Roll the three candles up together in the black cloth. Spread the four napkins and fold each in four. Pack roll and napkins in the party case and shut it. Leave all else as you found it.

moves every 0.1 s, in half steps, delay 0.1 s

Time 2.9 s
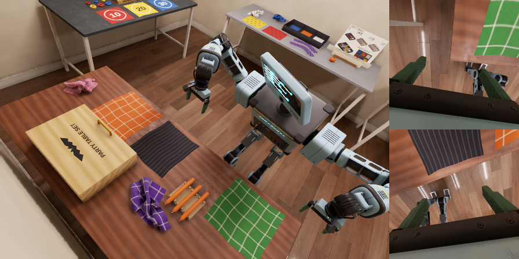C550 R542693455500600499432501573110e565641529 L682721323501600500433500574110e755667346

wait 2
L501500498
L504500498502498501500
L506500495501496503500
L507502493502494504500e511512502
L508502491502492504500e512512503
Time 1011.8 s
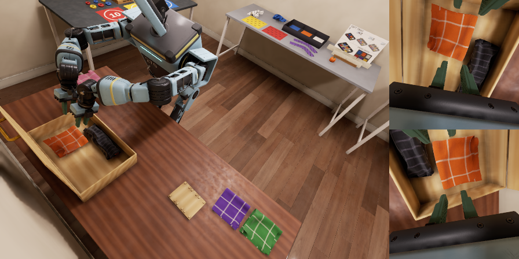C550 R385715436486595471439469427028e374668527 L405716419473595482561532572027e495647422

hold
hold
hold
B500498500
B500493500
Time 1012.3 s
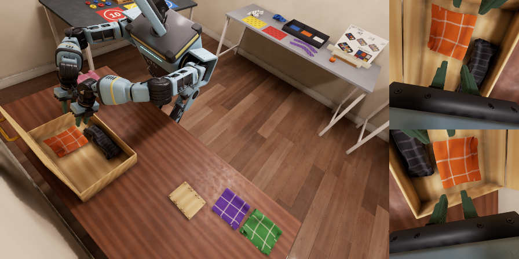C550 R385714436486595471439469428028e373668527 L405716419473595482561532572027e495647422

B499486500
B499479500
B499473500
B499469500
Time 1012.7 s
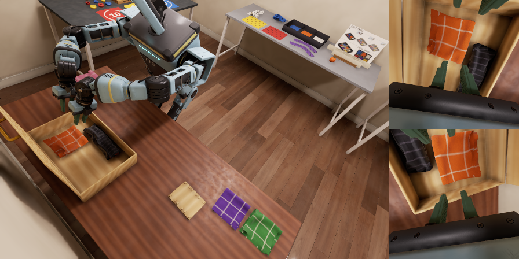C550 R381714439486595471439469427028e370668531 L401716423473594482561532572027e491647426

B498467500
B498467499
B498469499
B499473500
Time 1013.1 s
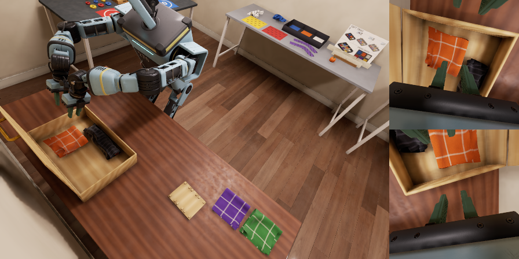C550 R371714449486595471438469428028e359668540 L390716433473595482561532572027e481647435

B499478500
B499484500
B500492500
hold
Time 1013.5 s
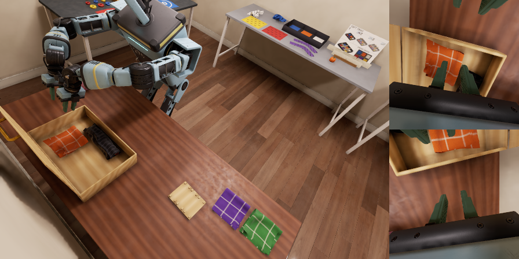C550 R363714457487595471438469428028e351668548 L382716440473595482562532572027e473647443

L502500497 B500500500
B500499500
R499500502 B500497500
B499496500
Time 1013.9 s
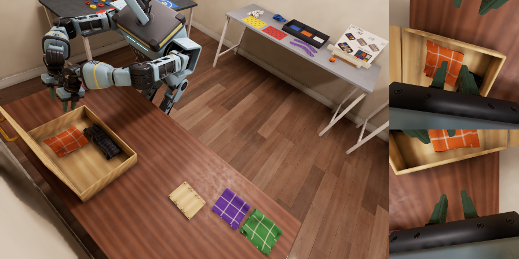C550 R363714457486595471439469428028e351668548 L383716440473595482561532572027e472647443

B499495500
B500494500
B500494500
B500493500
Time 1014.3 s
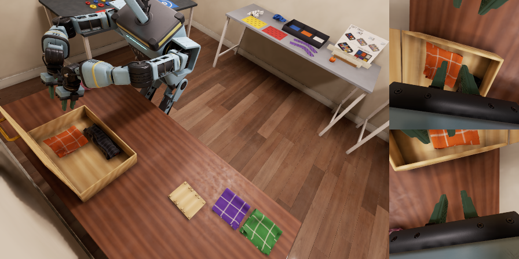C550 R361714458486595471439469428028e350668549 L381716441473594482561532572027e471647444

B500492500
B500492500
B499491500
B499490500
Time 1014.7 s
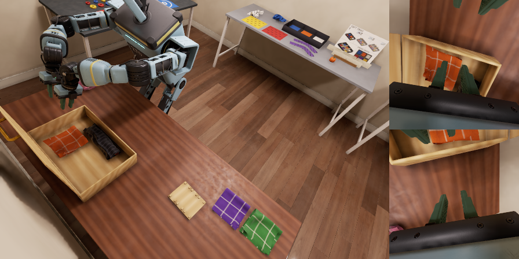C550 R358714461486595471438469428028e347668552 L378716444473595482561532572027e468647447

B499490500
B500490500
B500490500
B500490500
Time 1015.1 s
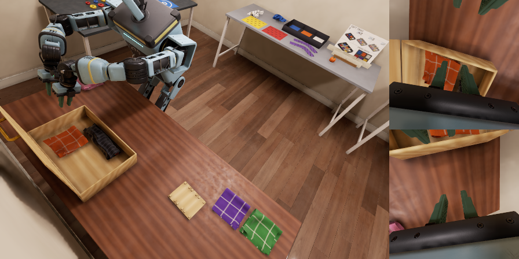C550 R356714463486595471438469428028e344668554 L375716447473595482561532572027e466647449

B499489500
B499489500
B499489499
B500489499
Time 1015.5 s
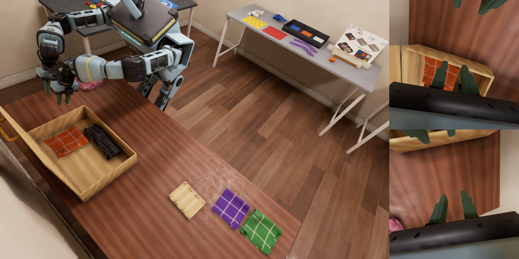C550 R352714466486595471438469428028e341668558 L372716450473595482561532572027e462647453

B500490500
B500490500
B499490500
B499491500
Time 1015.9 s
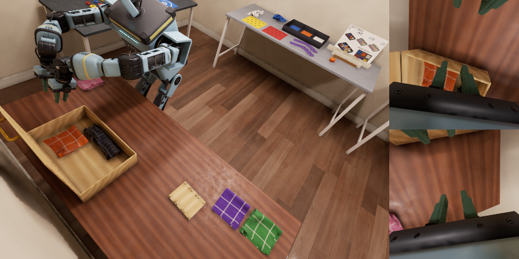C550 R348714470486595471438469428028e337668562 L368716453473595482562532572027e458647456

B499492500
B500492500
B500492500
B500493500
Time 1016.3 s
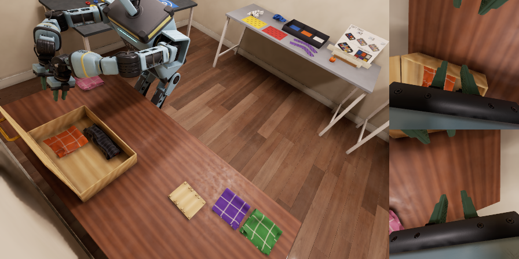C550 R346714472486595471438469428028e335668563 L366716455473595482562532572027e456647458

B500494500
B500495500
B500496500
B499497500
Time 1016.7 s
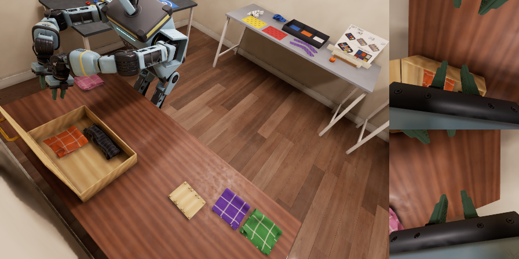C550 R344714474486595471438469428028e333668565 L364716457473595482562532572027e454647460

B499497500
hold
hold
hold
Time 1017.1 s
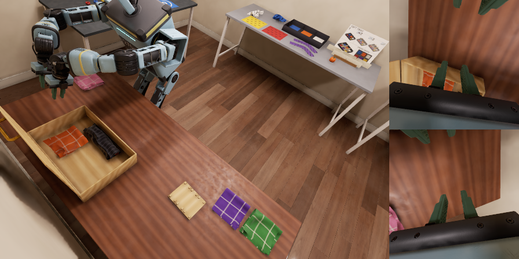C550 R343714475486595471438469428028e332668566 L363716458473594482562532572027e453647461

hold
hold
hold
hold
hold
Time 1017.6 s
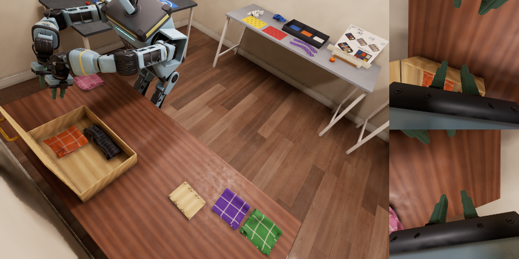C550 R343714475486595471438469428028e332668566 L363716458473595482562532572027e453647461

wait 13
B498499500
B492494500
B482486501
B472479501
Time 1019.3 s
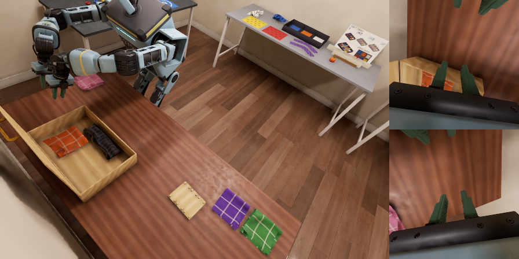C550 R344714477486595471438469428028e332668568 L363716460473595482562531572027e453647463

B464474501
B458470501
B456468502
B456467502
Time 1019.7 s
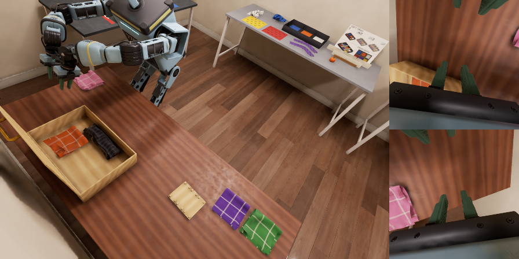C550 R346714500486595471439469427028e334668591 L366716483473595482561532573027e456647486

B458469501
B462472501
B469478501
B479484501
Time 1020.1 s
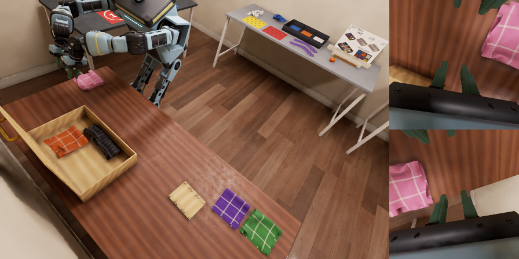C550 R348714521487595470439469427028e336668611 L368715504473594481561532573027e458647507

B489492500
hold
hold
hold
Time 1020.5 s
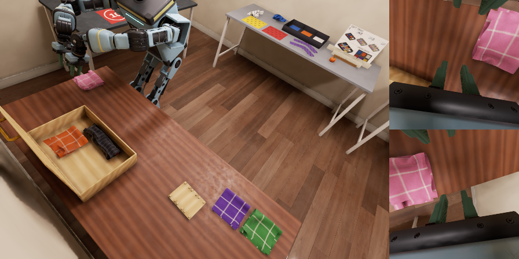C550 R348714524487595471439469427028e336668615 L368716507473594481561532573027e458647511

hold
hold
hold
hold
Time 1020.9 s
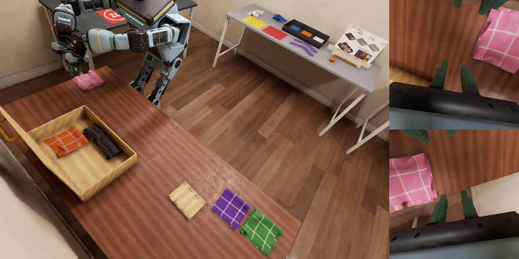C550 R348714523487595471439469427028e336668614 L368716507473595482561532573027e458647510

R505502506501500498526 L504502505501500498526
R509506516 L509506516
R515512527504500498500 L517510528504500498500
R523516537505500496500 L523514537505500496500
R531518547506500495500 L529518546506500495500
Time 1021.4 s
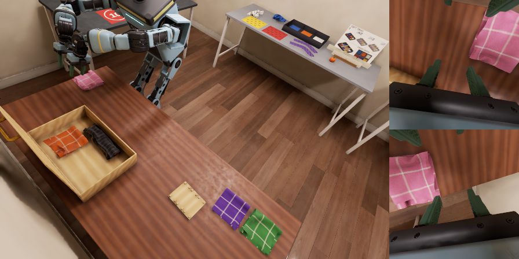C550 R350715527488595472439470427054e335669616 L370717510474595483561530573053e459647510

R534520557506500495500 L535522555506500495500e508496496
R537522559507500493500 L537524559507500493500e507494497
R539524560507500493500 L539524560507500493500
R538526557507500493500e489508527 L536526558507500493500
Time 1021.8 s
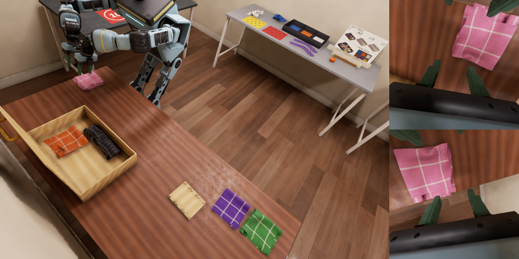C550 R357720538491597476438476426054e331672623 L377721521478597487562524574053e461646509

R537530556509502494500 L538530555507500493500
R536534554508500496500 L537534552506502495500
R535538548505500496500 L536538546505500496500
R532536541505500496500 L531536540505500496500
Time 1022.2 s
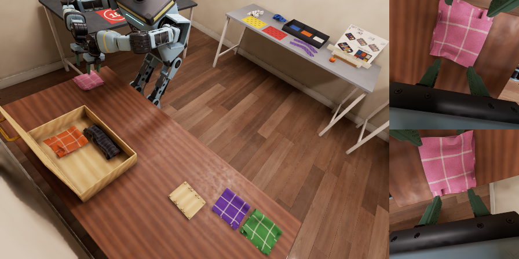C550 R366727552495598482437483425054e329676629 L386729535482598492564517575053e461649508

R525530531 L523532530504500498500
R518524520502500497500 L517524521504500498500
R511516512 L513516513
R507508507 L505508506e495494504
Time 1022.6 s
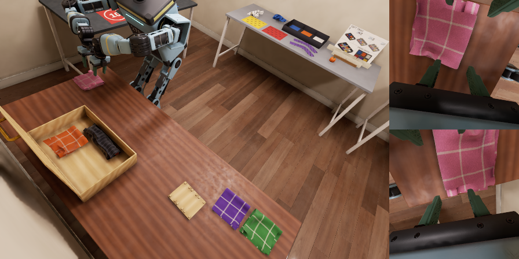C550 R370733557497599483436485425054e329679631 L390734541484599495564514576053e461651508

Le495494504
hold
hold
hold
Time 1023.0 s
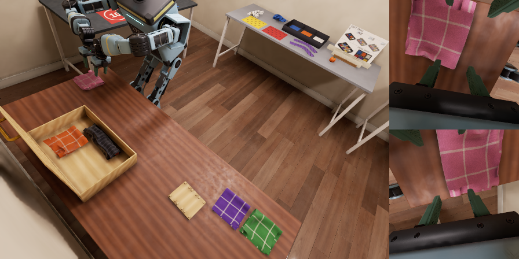C550 R371734558498599484436486425054e329680632 L391735541484599495564514576053e461651508

hold
R501502498 L501502498
R501506496503500499500 L501506496501500498500
R503510495504500498500 L502510494
R504514493504500498500 L501514491504500498500
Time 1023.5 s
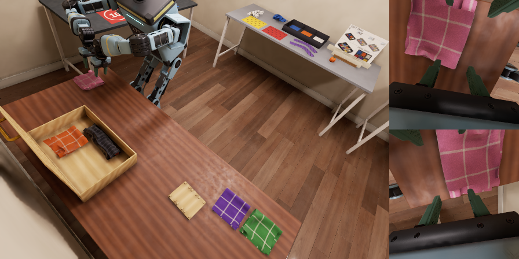C550 R371735558498599485436488424054e330680630 L391736541485599496564513576053e461652508

R506520492503500495500 L501518488505500496500
R506522492503500495500 L501522488505500496500
R504524493504500498500 L501524491
R504526493504500498500 L503526492502502497500
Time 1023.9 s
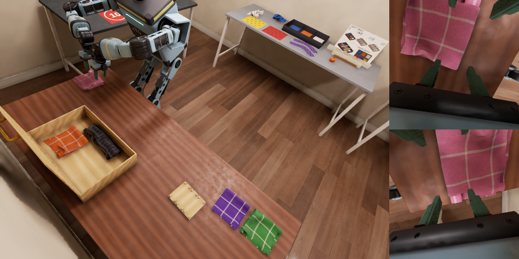C550 R372739556501599488435491424054e331682629 L391740539487599499564509576053e462655507

R503526495 L502526494
R501526498501500498500 L499526497501500498500
R500524500 L498522499
R500518500 L500518500
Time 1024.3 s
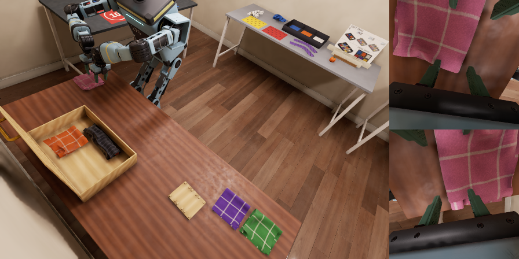C550 R373744555502599490435494424054e332685628 L391746538489599500565507576053e461659507

R500512500 L500514500
R500508500 L500510500
hold
R500502500
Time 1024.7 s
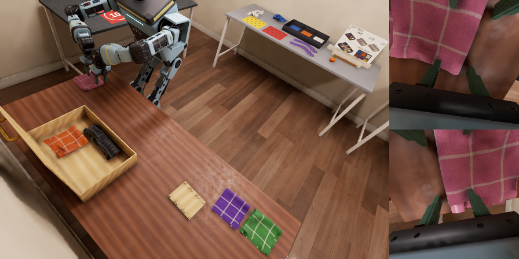C550 R373747555502599489435493424054e333687628 L392749538489599500565507576053e461661507

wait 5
R500502500 L501502498
hold
R500504500 L500504500
R500504500 L500504500
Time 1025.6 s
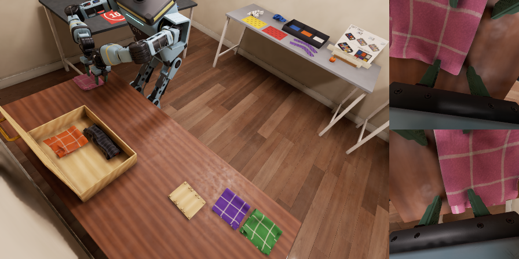C550 R373747555502599489435493424054e333687628 L392749537489599500565507576053e461661507

R500504500 L500504500
R500504500 L500504500
R500504500 L500504500
R500504500 L500504500
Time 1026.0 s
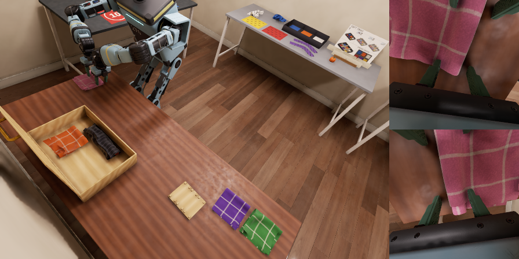C550 R373748555502599489435493424054e333688628 L392750537489599500565507576053e461662507

R500504500 L500504500502500501500
R500500500 L500500500500500500500
hold
L500500500500500500500
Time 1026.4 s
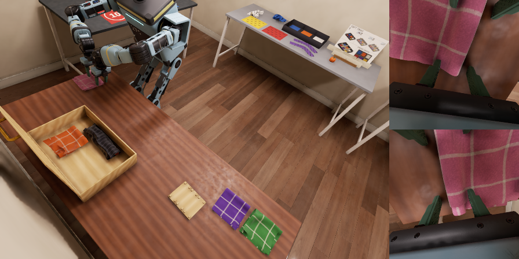C550 R373748555502599489435493424054e333688628 L392750537489599500565507576053e461662507

L500500500
hold
hold
R500500500500500500497 L500500500500500500497
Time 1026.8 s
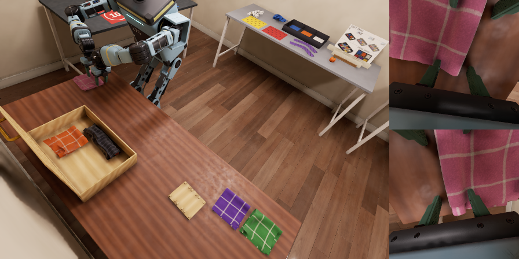C550 R373748555502599489435493424054e333688628 L392750537489599500565507576053e461662507

R500500500500500500497
R498500499500500500497 L498500499500500500497
R498500496 L497500498
R496500495500500500497 L495500497500500500497
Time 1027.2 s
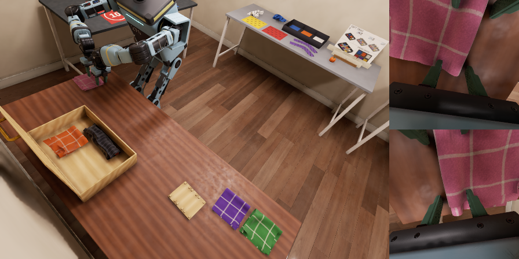C550 R373748555502599489435493424049e333688628 L391750537489599500565507576047e461662507

hold
R498500496500500500497 L498500496500500500497
R498500496 L498500496
R498500496499500502497 L498500496500500500497
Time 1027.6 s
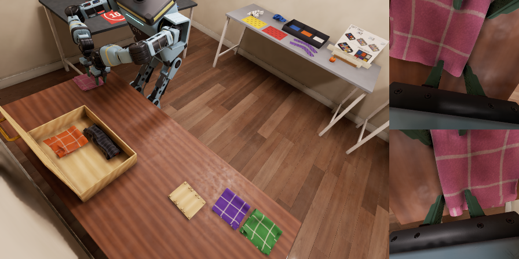C550 R372748554502599489435493424043e333688627 L391750536489599500565507576041e461662507

R497500498 L497500498
R497500498500500500497 L497500498500500500497
R497500498 L498500496
R498500496500500500497 L498500496500500500497
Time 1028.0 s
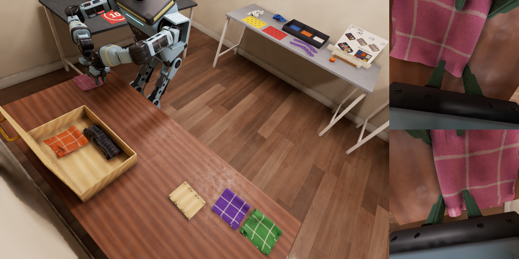C550 R372748553502599489435493424037e333687627 L390750536489599500565507576035e460662507

R498502496 L498500496
R498502496500500500497 L497502498500500500497
R497504498 L495500497
R497504498500500500497 L495500497500500500497
